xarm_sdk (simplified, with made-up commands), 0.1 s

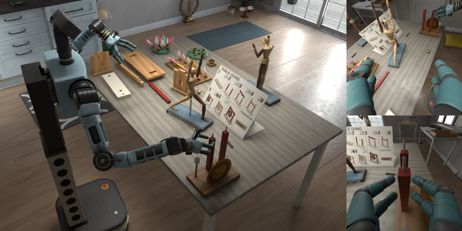R 556 -501 228, 91 11 -41, 12 -99 0, 30, tips 19 -24 129, 19 22 129, -19 22 129, -19 -22 129. L 401 149 439, 55 -56 -62, -79 -59 -16, 112, tips 19 66 131, 19 -66 131, -19 -66 131, -19 66 131. Base. Camera -109 -1396 1266, 37 70 -62, 89 -46 1
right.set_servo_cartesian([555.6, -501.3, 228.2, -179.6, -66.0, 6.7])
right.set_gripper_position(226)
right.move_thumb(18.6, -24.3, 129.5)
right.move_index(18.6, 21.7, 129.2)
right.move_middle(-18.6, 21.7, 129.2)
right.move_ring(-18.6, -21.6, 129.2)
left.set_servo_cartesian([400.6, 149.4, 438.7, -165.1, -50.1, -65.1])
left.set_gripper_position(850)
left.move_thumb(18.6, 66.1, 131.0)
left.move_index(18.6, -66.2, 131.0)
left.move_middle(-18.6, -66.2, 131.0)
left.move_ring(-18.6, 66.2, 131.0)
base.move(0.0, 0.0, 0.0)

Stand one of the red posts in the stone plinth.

right.set_servo_cartesian([573.5, -498.9, 220.9, -179.9, -66.0, 6.9])
right.set_gripper_position(316)
right.move_thumb(18.6, -29.2, 131.3)
right.move_index(18.6, 28.8, 131.3)
right.move_middle(-18.6, 28.8, 131.3)
right.move_ring(-18.6, -28.8, 131.3)
left.set_servo_cartesian([400.1, 149.4, 438.9, -165.0, -50.2, -65.2])
